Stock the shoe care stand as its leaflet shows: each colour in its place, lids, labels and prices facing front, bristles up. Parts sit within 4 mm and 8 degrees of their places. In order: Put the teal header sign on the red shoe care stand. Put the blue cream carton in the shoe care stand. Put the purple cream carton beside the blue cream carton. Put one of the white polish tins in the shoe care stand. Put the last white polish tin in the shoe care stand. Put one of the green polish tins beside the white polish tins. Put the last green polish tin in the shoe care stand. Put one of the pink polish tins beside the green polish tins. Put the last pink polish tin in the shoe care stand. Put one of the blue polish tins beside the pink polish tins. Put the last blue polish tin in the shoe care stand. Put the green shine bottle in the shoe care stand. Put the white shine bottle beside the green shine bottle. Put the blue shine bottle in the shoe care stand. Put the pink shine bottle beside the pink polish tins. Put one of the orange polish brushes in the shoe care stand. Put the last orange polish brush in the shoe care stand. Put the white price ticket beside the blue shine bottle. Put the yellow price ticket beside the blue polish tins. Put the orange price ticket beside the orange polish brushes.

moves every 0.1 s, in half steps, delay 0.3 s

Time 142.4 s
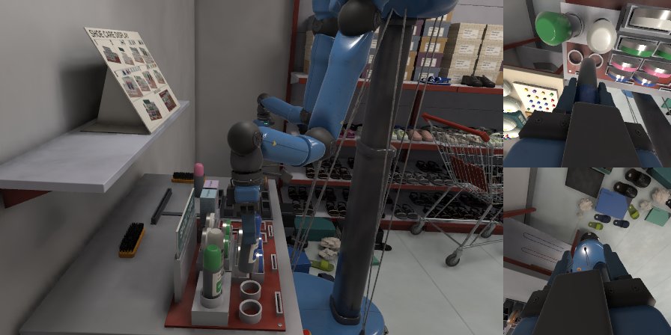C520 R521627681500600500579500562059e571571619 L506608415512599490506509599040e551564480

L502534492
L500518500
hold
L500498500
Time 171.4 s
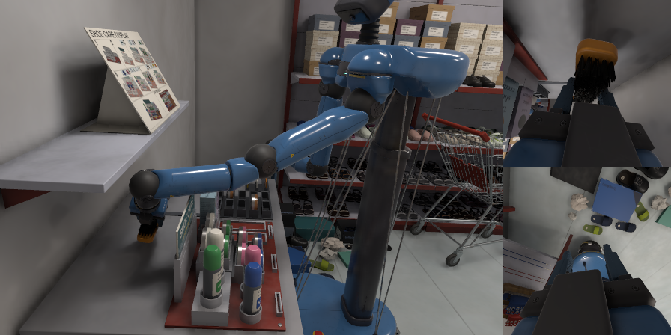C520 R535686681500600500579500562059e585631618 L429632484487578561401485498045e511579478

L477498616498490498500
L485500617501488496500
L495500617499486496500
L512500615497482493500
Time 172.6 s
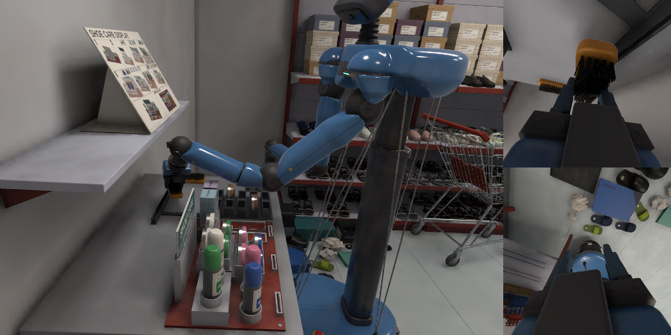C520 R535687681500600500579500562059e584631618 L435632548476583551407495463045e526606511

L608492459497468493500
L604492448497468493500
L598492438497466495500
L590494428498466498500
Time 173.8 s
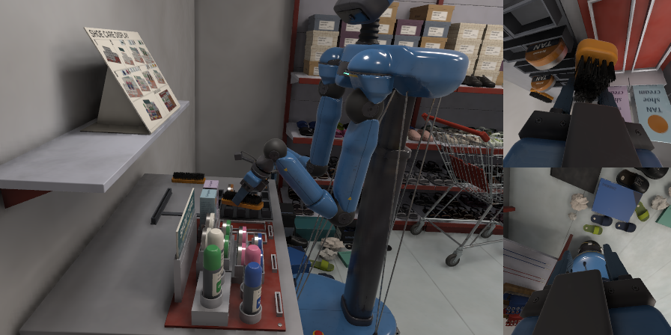C520 R535686681500600500579500562059e584631618 L498630510452586518465500406045e589631506

L484528429499468506500
L486528456499478504500
L492530480500490502500
L497524493
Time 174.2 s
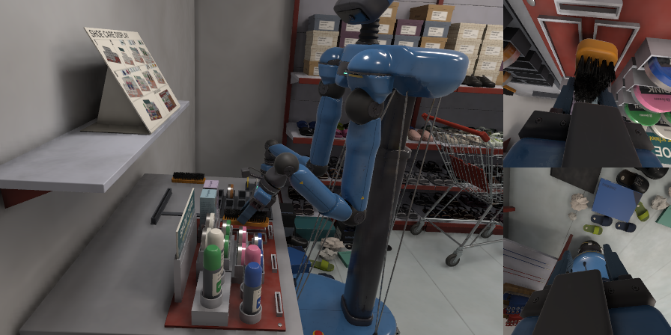C520 R535686681500600500579500562059e584631618 L499635488445583505493501400045e594631508

hold
hold
hold
L500502500
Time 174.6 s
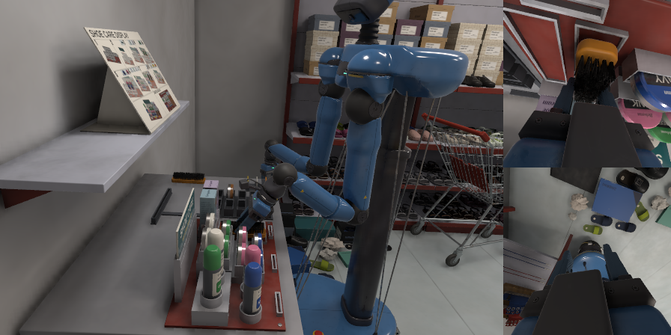C520 R535687681500600500579500562059e584631618 L497641485444583500500500400045e596631509

L502506502
L502512502
L502516500
L502512498
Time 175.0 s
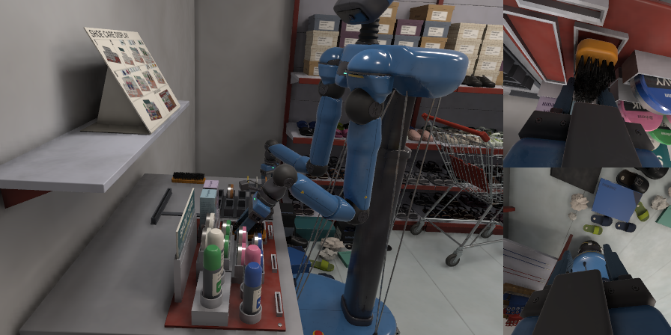C520 R535687681500600500579500562059e584631618 L497641485444583500500500400045e596631509

hold
hold
L502504500500500500511
hold
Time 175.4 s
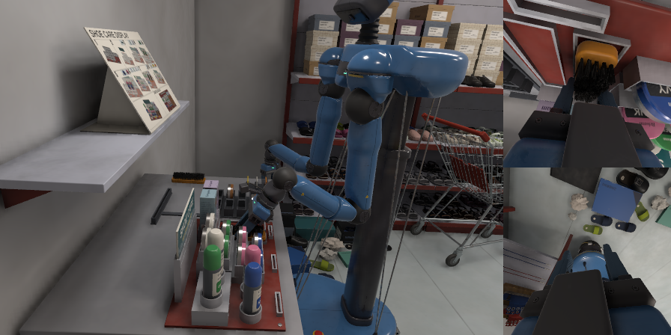C520 R535687681500600500579500562059e584631618 L497643485443582500500500400046e598630509

hold
hold
L502504498
hold
L500492500
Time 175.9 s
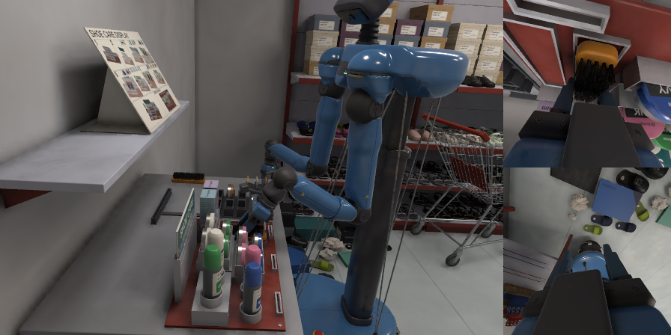C520 R535687681500600500579500562059e584631618 L497644485443582500500500400055e598631509

L500480500
L500470500
L500462500
L498458508498506500500
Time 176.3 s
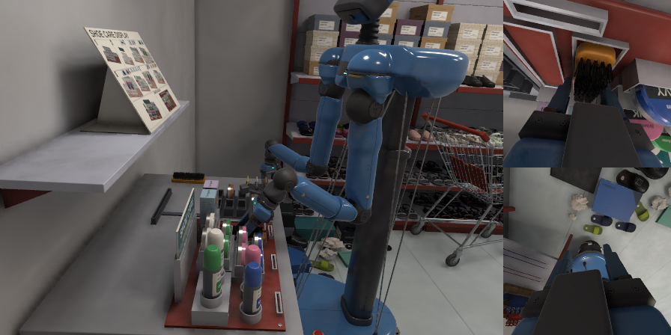C520 R535686681500600500579500562059e585631618 L498643485443582500500500400056e598631509

L497460524498516500500
L494462550498530502514
L490462580495544503500
L485464603493552505500
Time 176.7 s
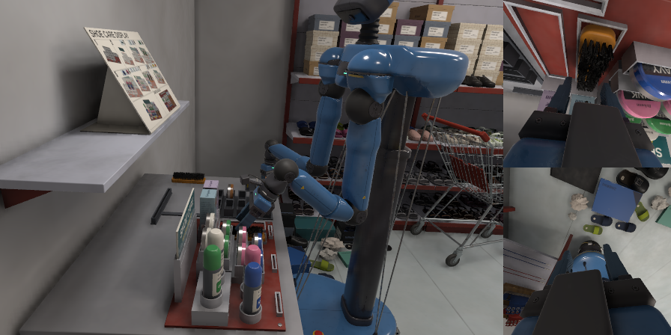C520 R535686681500600500579500562059e585631618 L497636485443582501498500400056e594631508

L483470613493554505500
L481476616491554504500
L477480616489554504500
L475484615489554504500
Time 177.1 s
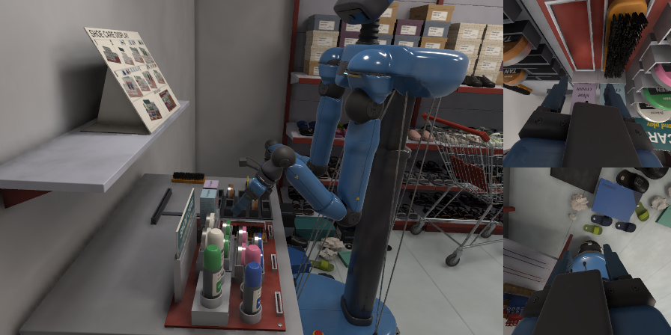C520 R535686681500600500579500562059e584631618 L495626505444581517464494407070e586631505

L473488615487556504500
L471490613483558505500
L470492610478558506500
L466496607476558505500
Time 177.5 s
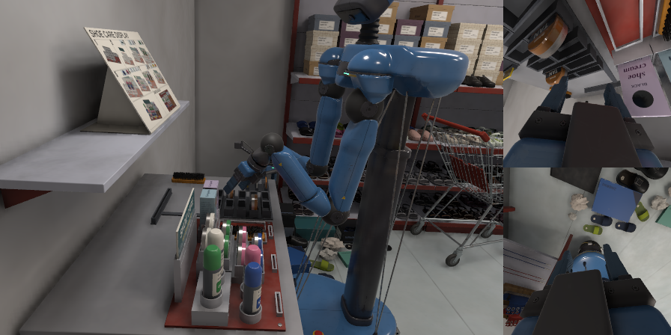C520 R535686681500600500579500562059e584631618 L490622530452582531430485430070e573630508

L465498603474558505500
L463500594472556507500
L462502588470556508500
L463504580467554510500
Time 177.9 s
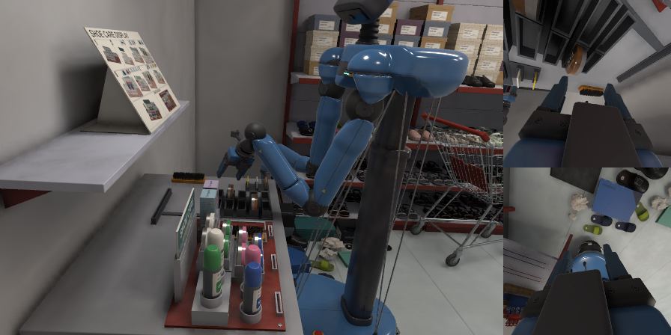C520 R535686681500600500579500562059e585631618 L484621552463586535410475465070e560626514

L462504576467552512500
L461506572467552512500
L462506566465554509500
L461508560465554509500
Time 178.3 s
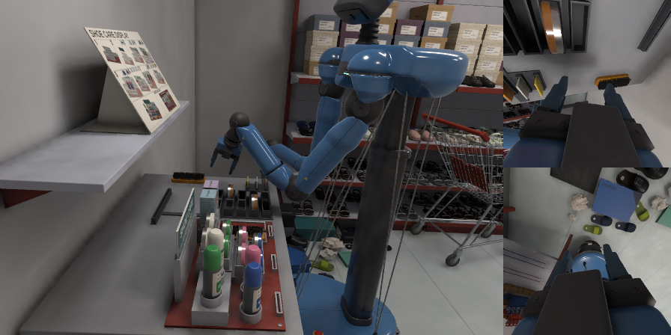C520 R535687681500600500579500562059e585631618 L475622572472592528406467513070e547618527

L460508557467552512500
L461510553469554510500
L460510549470556508500
L458512545472556509500
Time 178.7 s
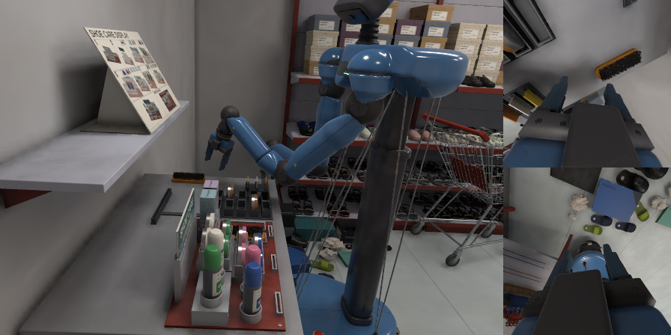C520 R535687681500600500579500562059e585631618 L466623588473596513427471562070e537606542

L460516539474556507500
L456522528476556505500
L452528515479556504500
L453532499485546501500
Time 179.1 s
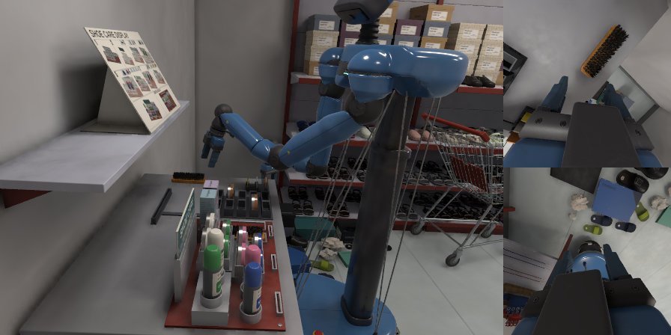C520 R535687681500600500579500562059e585631618 L457626599471596503462486591070e532595551

L460532484492526498500
L473526482496512499500
L488512489500504500500
hold
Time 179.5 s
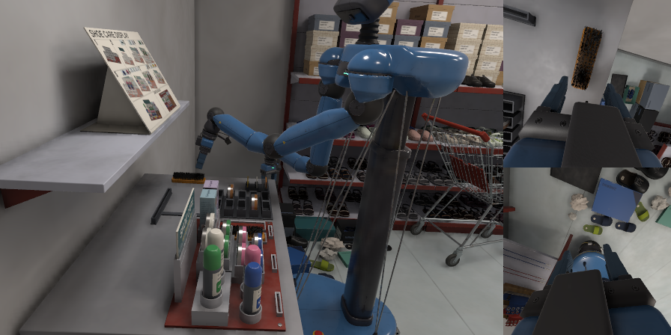C520 R535687681500600500579500562059e585631618 L447632602470596500498499600070e526588553

hold
hold
L496516501
L490532500
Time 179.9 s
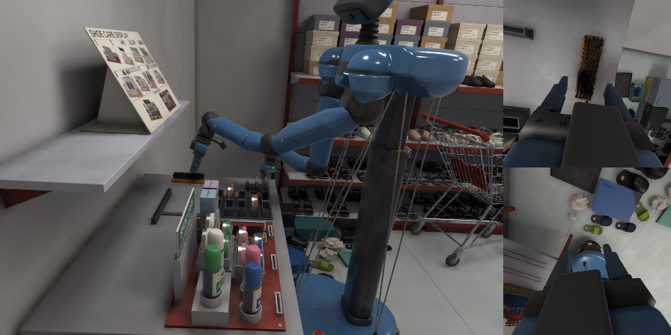C520 R535687681500600500579500562059e584631618 L445635600471596501501500600070e526587552

L488540500
L488542500
L490536500
L494524501500502500466
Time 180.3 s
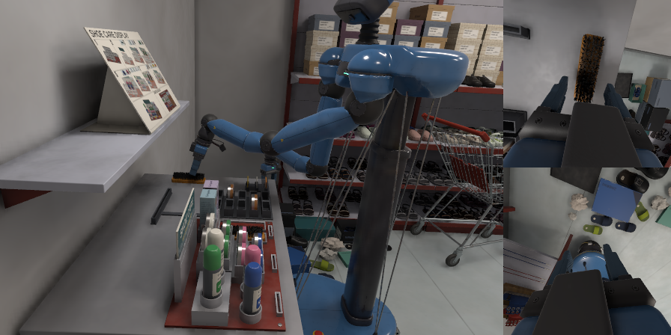C520 R535687681500600500579500562059e585631618 L444638600471596500501500600070e525586552

L498512502
L500504500
hold
hold
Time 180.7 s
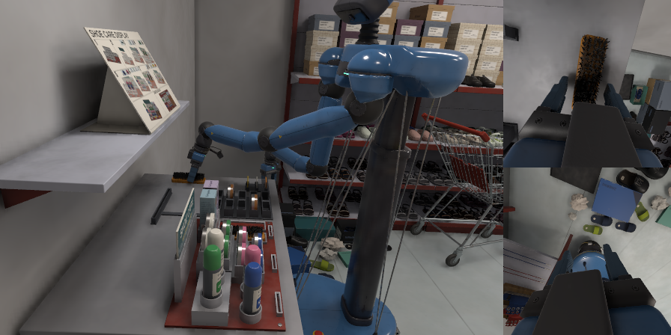C520 R535687681500600500579500562059e584631618 L441647600471596500502500600070e523582553

hold
hold
hold
L500496500
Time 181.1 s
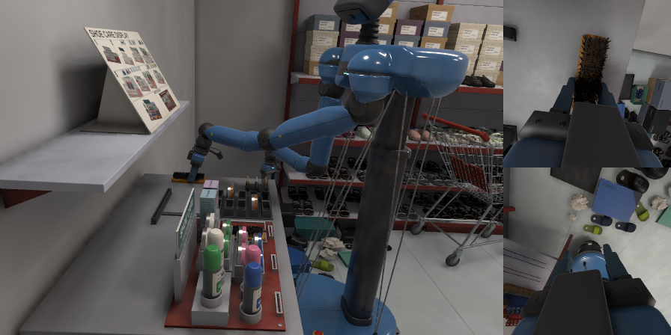C520 R535687681500600500579500562059e584631618 L441647600471596501502500600046e523582553

L500484500
L500468498
L509452485502498502500
L522440472
L536446454502500502500
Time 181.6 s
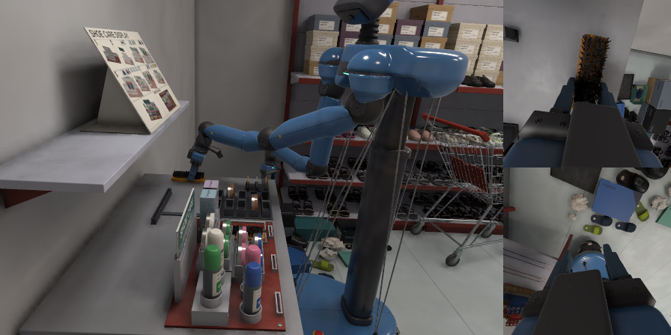C520 R535687681500600500579500562059e584631618 L441644600471596501502500600045e523583553

L546458442
L555474431500500502500
L560490422
L560504424500500502500
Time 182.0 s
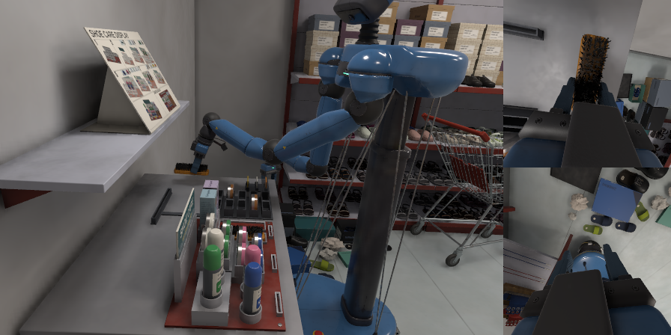C520 R535687681500600500579500562059e584631618 L448632591469595502502498600045e530598546

L551512441
L532512464500498500500
L513506484
L503502496
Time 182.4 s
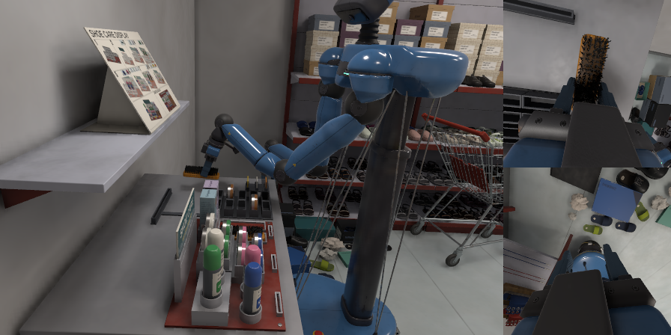C520 R535686681500600500579500562059e584631618 L461632576467594503502498600045e541612536

hold
hold
R500496500 L500496500
R500488500e500490500 L500488500e500490500
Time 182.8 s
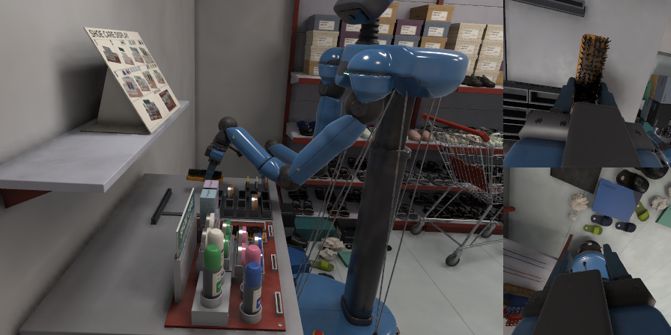C520 R535687681500600500579500562059e584631618 L463633574467594502501498600045e542613534

R500476500e500476500 L500476500e500476500
R500466500e500464500 L502464500e500464500
R502456500e500460500 L502456500e500458500
R502446498e500458500 L502446500e498456502
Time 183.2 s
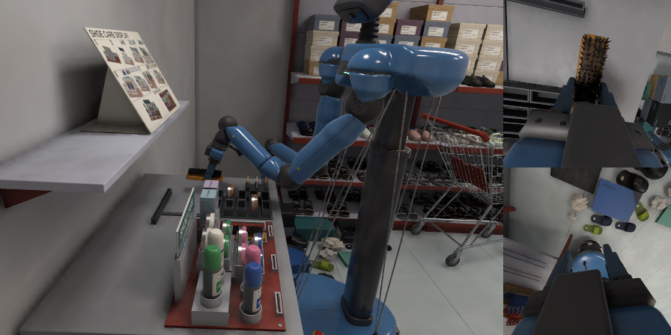C520 R534684681500600500579500562059e584628618 L462630574467594502501498600045e542611535

R500452498e500460500 L500450500e498458502
R500460500e500460500 L500458500e500460500
R500462500e500460500 L500462500e500460500
R500460500e500460500 L500460500e500460500
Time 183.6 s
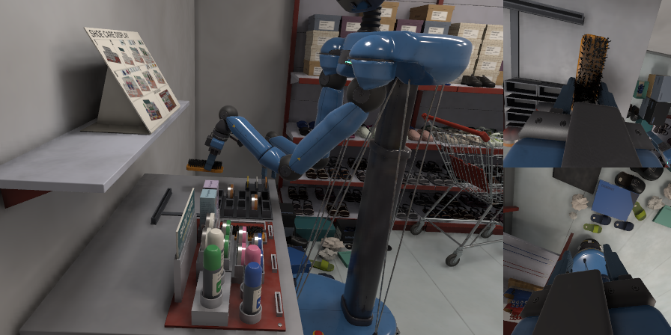C520 R535673681500600500579500562059e584619618 L463619574467594502501498600045e542601535

R500460500e500460500 L500460500e500460500
R500460500e500460500 L500458498e500460500
R500460500e500460500 L500458498e500460500
R502462500e500460500 L500462500e500462500
